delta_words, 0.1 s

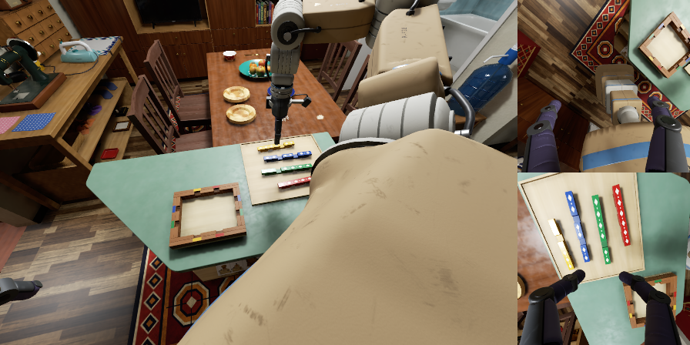R 62 420 489, 0 100 -1, -7 -2 -100, 50, tips 0 -36 146, 0 31 146. L -289 229 -37, 0 100 0, 57 0 82, 126, tips 0 75 146, 0 -74 147. Base. Head -55 52. Camera 625, 0 79 62, 100 0 0

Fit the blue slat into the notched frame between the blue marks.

R right 27 down 50 away 32 tipaway 1 ccw 6 open 3t500500500i500504500 L near 1 B500500500 E501500
